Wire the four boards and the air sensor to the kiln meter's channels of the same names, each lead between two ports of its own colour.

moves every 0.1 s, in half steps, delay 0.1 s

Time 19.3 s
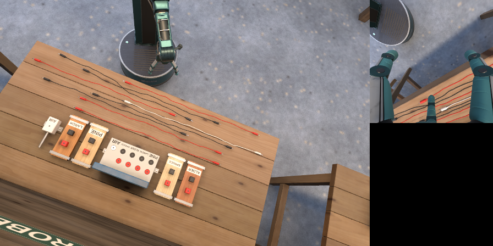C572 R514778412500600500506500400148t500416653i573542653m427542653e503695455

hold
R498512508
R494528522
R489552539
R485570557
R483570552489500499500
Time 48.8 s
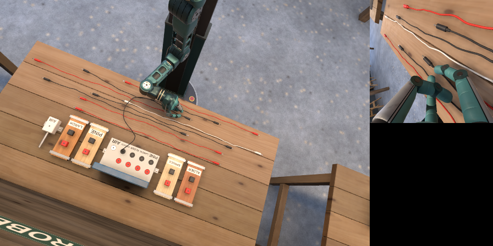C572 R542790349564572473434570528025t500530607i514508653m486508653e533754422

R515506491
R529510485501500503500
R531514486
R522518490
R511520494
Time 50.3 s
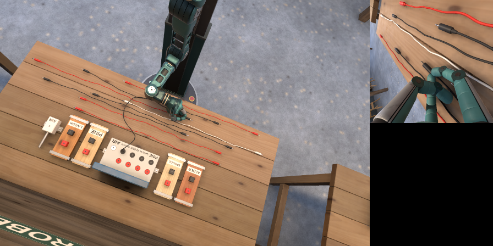C572 R548795346563572473433569529016t500530605i508505649m492505649e533754423

Rt500500501i489495493m511494493
Rm511495494
hold
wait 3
R502484501497496503500
R502466501492494507500
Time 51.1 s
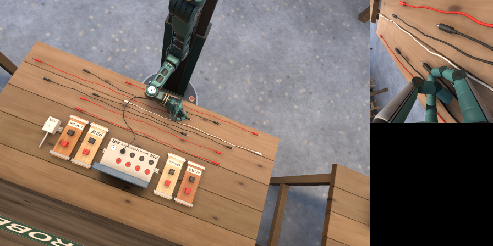C572 R548795346563572473433569529016t500530606i508505649m492505649e533754423

R502454501481488518500
R502452501471482529500
R502446501464476536500
R502440501460472539500
R504438502459470541500
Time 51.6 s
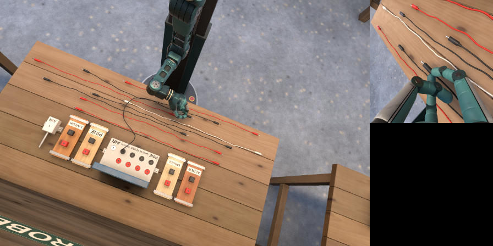C572 R548782346550579464416554502016t500530606i508505649m492505649e533753426

R502440501458472543500
R500440496458472543500
R498440486459472541500
R495444467459472541500
R492450450458472543500
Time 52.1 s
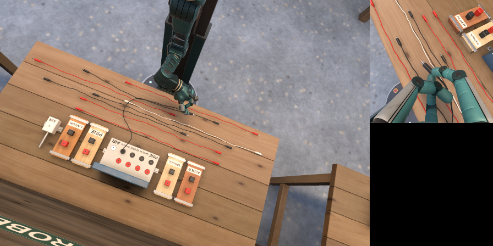C572 R548766343531577444407512465016t500530606i508505649m492505649e531754424

R486456430458476544500
R481462412458480544500
R479468398460482548500
R478470391463482551500
R476470384467482553500
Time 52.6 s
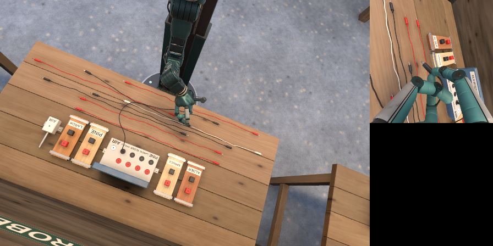C572 R543755321514561422423458452016t500530606i508505649m492505649e527754406

R474470378471482555500
R472468373477484555500
R473470371483484556500
R473482371497484556500
R473502377508484554500
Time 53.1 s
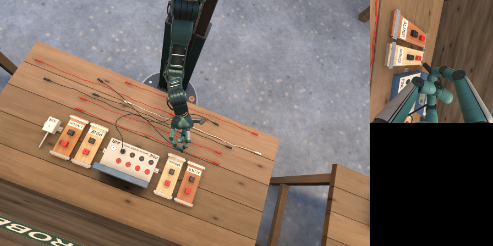C572 R535747287501547412463418456016t500530606i508505649m492505649e528746378

R480550414520484547500
R491594458529486538500
R497608488523492522500
R498596499
R498572504502500501500
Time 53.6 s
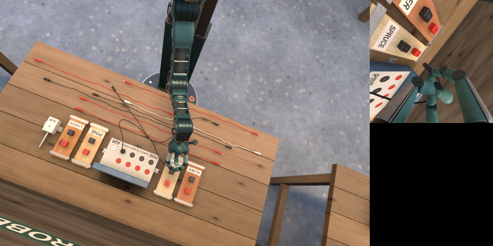C572 R532765272494561421496421439016t500530606i508505649m492505649e531741368

R498548504
R499524502
hold
hold
hold
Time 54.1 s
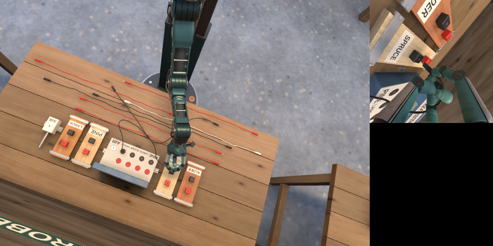C572 R531774272494561421496421439016t500530606i508505649m492505649e530742371

hold
hold
hold
R499502497501500498500
R499504497503500497500
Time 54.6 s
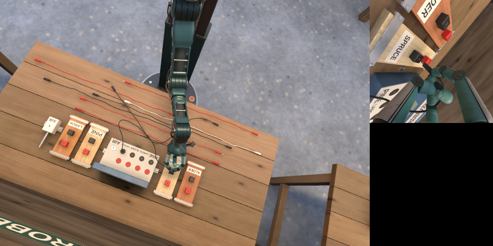C572 R531774272494561421496421439016t500530606i508505649m492505649e530742370

R498504499
R500506500
R500508500
R500510500
R499510502
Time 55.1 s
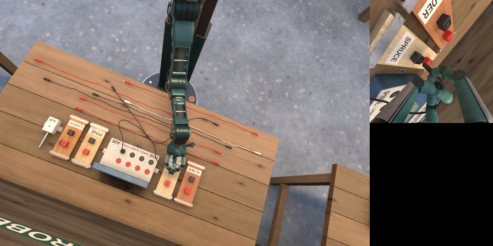C572 R531775272495562422495422438016t500530606i508505649m492505649e530742370

R499510502
R499508502
R500506500
hold
hold
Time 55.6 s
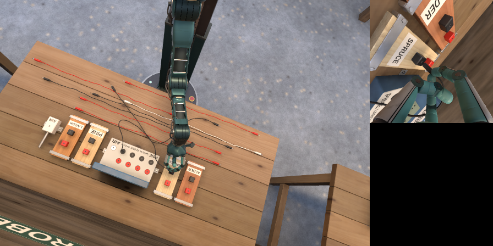C572 R531777272495562422495422438016t500530606i508505649m492505649e530742370

R500504500
R500508500
R500512500
R499514502
R499518502
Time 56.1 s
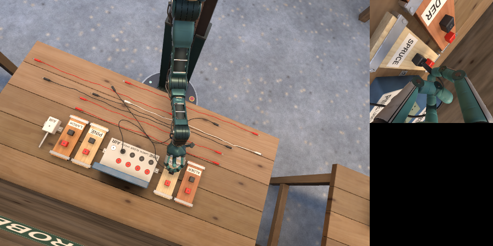C572 R531777272494562422495421438016t500530606i508505649m492505649e530742371

R499520502
R499522502
R500524500
R500524500
R500528500
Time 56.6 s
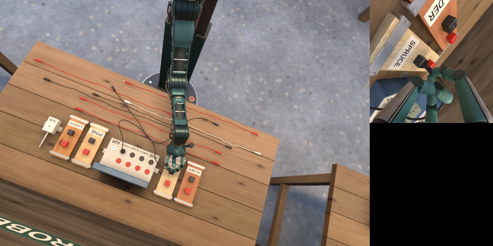C572 R531779272494561421495421439016t500530606i508505649m491505649e530742371

R500532500
R499534502
R501504494502500501500
Rt500499498
Rt500499499
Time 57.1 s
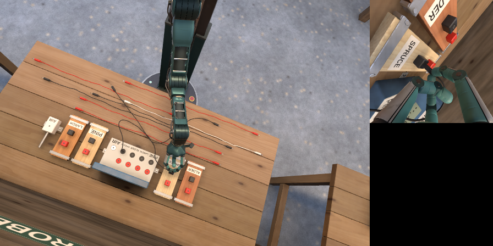C572 R531779272494560420495420440016t500530606i508505649m491505649e530743371

hold
hold
Rt500500501
Ri502501499m498501499
Rt500501501i509505499m491505499
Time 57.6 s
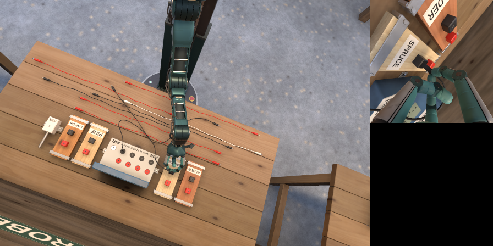C572 R531779271494560420495420440016t500529606i508505648m491505649e530743371

hold
Ri509505498m491505498
Rt500500499i503502502m496502502
Rt500499498i499499503m501499503
Rt500499499i494497503m506497503
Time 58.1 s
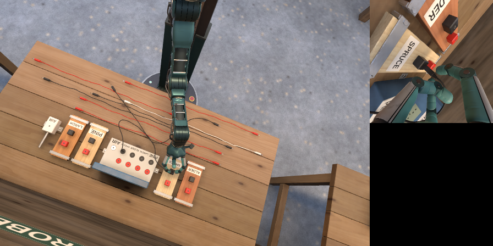C572 R531780271494561421495420440031t500530605i517510649m482510649e530742371

Ri496498503m504498503
hold
Rt500500501i500500502
hold
Rt500501501
hold
R499498502
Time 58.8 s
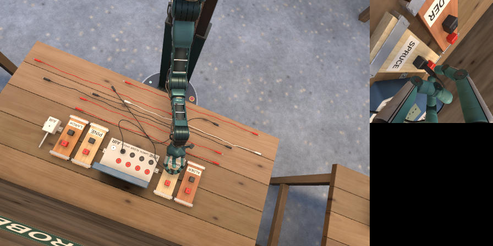C572 R531780271494561421495420440025t500529606i514508653m486508652e530742371

R500486513
R502468529
R503444550
R505428566497500497500
R510422575483508484500
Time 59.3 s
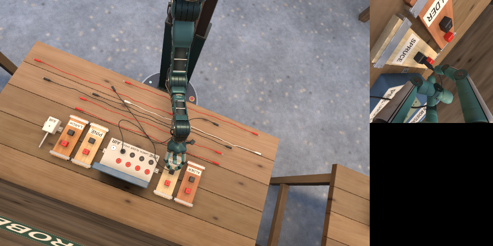C572 R532771279494560420495420440025t500530606i514508653m486508652e530746377

R514428579471516467500
R532450588472518450500
R552470594481518441500
R564488595493516438500
R567502588503514435500
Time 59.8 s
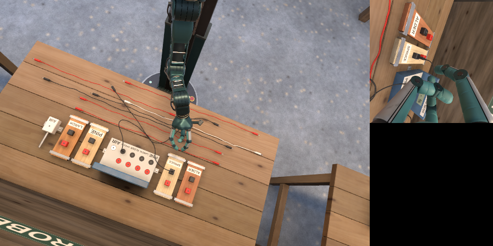C572 R539757299501546411462418457025t500530606i514508653m486508652e529752397

R566508581514512436500
R562508575520512437500
R560508571526512439500
R557508568529510441500
R555508567533508443500
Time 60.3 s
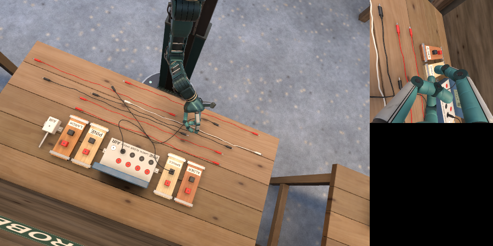C572 R557758320517552416419459458025t500530606i514508653m486508652e527754418

R554508564537508444500
R552514559541508448500
R548520553544506452500
R544532544549506456500
R536544532551506460500
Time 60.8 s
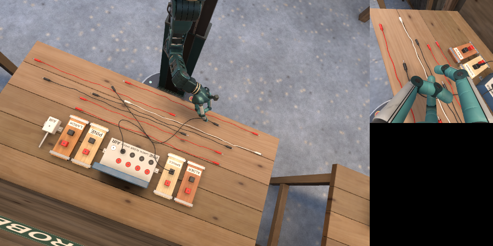C572 R571762337540565435409517461025t500530606i514508653m486508652e526753428

R527556517554510463500
R518560504554514468500
R512564497555514470500
R510564493557514471500
R510558493551512475500
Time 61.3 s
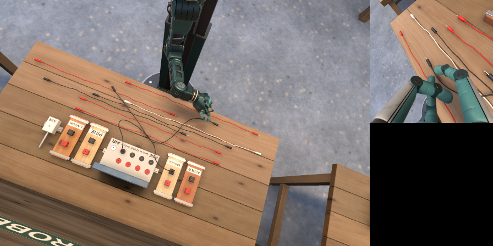C572 R579778342560574468421561494025t500530606i514508653m486508652e527754424

R510548493540510481500
R511540496526506488500
R510532498511502494500
R507520499503500499500
hold
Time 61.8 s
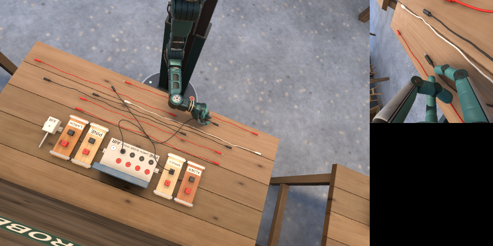C572 R582789342568571484431570516025t500530606i514508653m486508652e527754420

hold
hold
R518504495
R533508491502500501500
R535514492
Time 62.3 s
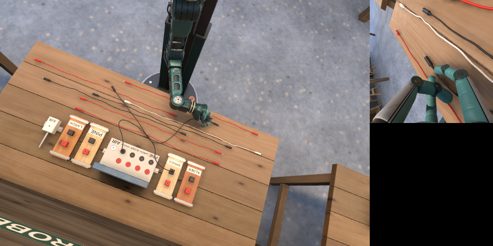C572 R586791341568572484430570517025t500530606i514508653m486508652e527754418

R525518494
R512518497
R505516498
R500510500
R499508502m500500501
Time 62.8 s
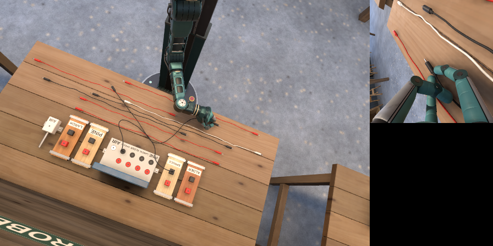C572 R589794339568572484430570517023t500530606i513507652m487508652e527754416

Ri502501501
Ri503502502m498501502
Ri505503503m496502503
Ri492495498m508495498
Ri482490488m518490488
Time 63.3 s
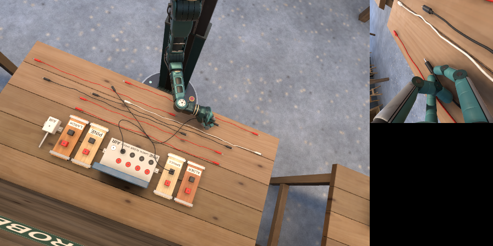C572 R589794340568572484430570517021t500530606i512507652m489507652e527754416

Rt500499499
Ri488494491m513494491
Ri489495493m511495493
Rt500500501i490495494m510495494
Rm510495494
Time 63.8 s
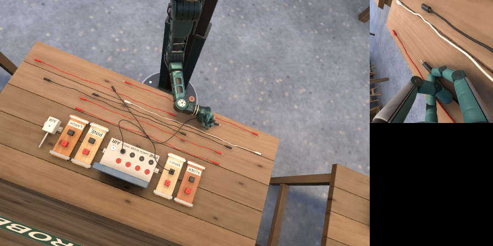C572 R589795340568572484430570517015t500529605i508505650m492504650e527754416

hold
hold
hold
hold
hold
R500480500497500503500
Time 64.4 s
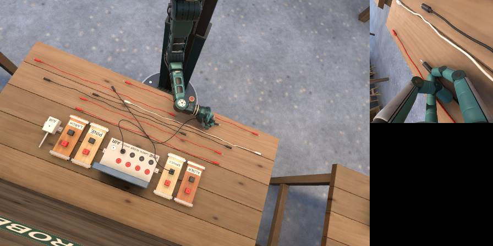C572 R589795340568572484430570517015t500529606i508505650m492504650e527754416

R502458501491498505500
R502436501476492509500
R502424501460486515500
R500414500449484521500
R497408501445484523500
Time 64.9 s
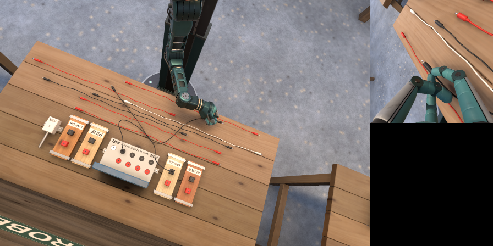C572 R589778339561573470422562493015t500529606i508505650m492504650e527754420

R479410488445488530500
R458418472445496534500
R436434453449506538500
R419450441456512544500
R407462433461516551500
